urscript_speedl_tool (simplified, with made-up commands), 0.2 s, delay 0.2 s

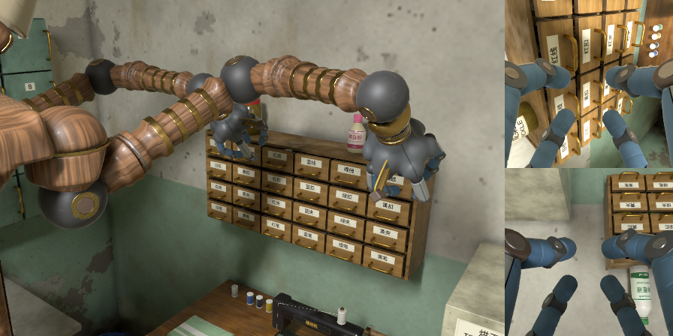R 322 315 893, 41 71 58, -28 -50 82, 44, tips 0 -32 179, 32 0 179, 0 32 179, -32 0 179. L -6 371 1357, 42 70 57, 28 50 -82, 53, tips 0 37 179, 37 -2 179, 1 -36 179, -36 0 179. Camera 1125, 0 31 95, 100 -1 0

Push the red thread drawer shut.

right: speedl(in_tool([0.000, -0.001, -0.001, 0.00, 0.00, 0.00]), a=5)
right: rq_move(197)
right: set_thumb([0.000, 0.000, 0.000])
right: set_index([0.000, 0.000, 0.000])
right: set_middle([0.000, 0.000, 0.000])
right: set_ring([0.000, 0.000, 0.000])
left: speedl(in_tool([0.000, 0.001, -0.001, 0.00, 0.00, 0.00]), a=5)
left: rq_move(188)
left: set_thumb([0.000, -0.006, 0.000])
left: set_index([0.000, 0.000, 0.000])
left: set_middle([0.000, 0.005, -0.001])
left: set_ring([0.000, 0.000, 0.000])
